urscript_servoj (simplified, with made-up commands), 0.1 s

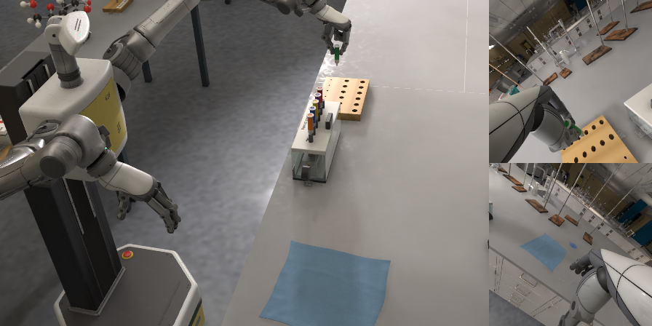R joints 99 107 -72 90 -76 79 -172, 520 -498 303, 0 0 -100, 100 0 0, 104, tips 9 -10 133, 25 112 135, 7 113 135, -11 113 131. L joints 116 73 -111 82 102 -52 30, 764 423 223, 0 0 -100, -100 0 0, 1, tips 17 -38 133, 17 -62 135, 7 -48 69, -11 -46 60. Torso joints 642. Base. Camera 1076 -1347 1184, -28 74 -61, 95 28 -9
right: servoj([1.7344, 1.8664, -1.2603, 1.5687, -1.3305, 1.3814, -3.0024])
right: rq_move(0)
right: set_thumb([0.009, -0.010, 0.133])
right: set_index([0.025, 0.112, 0.135])
right: set_middle([0.007, 0.113, 0.135])
right: set_ring([-0.011, 0.113, 0.131])
left: servoj([2.0192, 1.2738, -1.9395, 1.4265, 1.7770, -0.9093, 0.5273])
left: rq_move(253)
left: set_thumb([0.017, -0.038, 0.133])
left: set_index([0.017, -0.062, 0.135])
left: set_middle([0.007, -0.048, 0.069])
left: set_ring([-0.011, -0.046, 0.060])
set_torso([0.642])
set_base([0.000, 0.000, 0.0000])

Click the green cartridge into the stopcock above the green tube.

right: servoj([1.7341, 1.8667, -1.2605, 1.5689, -1.3302, 1.3804, -3.0026])
left: servoj([2.0831, 1.2353, -1.9500, 1.4973, 1.7495, -0.9388, 0.6501])
left: rq_move(255)
left: set_thumb([0.021, -0.073, 0.116])
left: set_index([0.025, -0.027, 0.116])
left: set_middle([0.007, -0.048, 0.068])
